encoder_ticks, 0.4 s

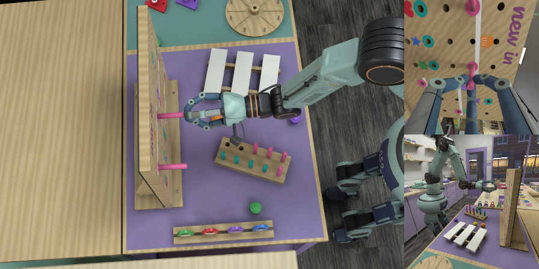R joints 16 34 119 -18 -67 38, 644 -117 303, 100 1 -7, 6 -50 86, 7, tips 0 -14 145, 10 5 144, -9 5 144. Torso joints 302. Base. Camera 573 342 1368, 3 -35 -94, -100 6 -6
2232,2440,3407,1842,1286,2479,7,0,-14,145,10,5,144,-9,5,144,302,0,0,2048

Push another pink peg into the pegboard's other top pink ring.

2229,2446,3391,1844,1296,2480,14,0,8,131,-14,-12,125,15,-11,124,302,0,0,2048
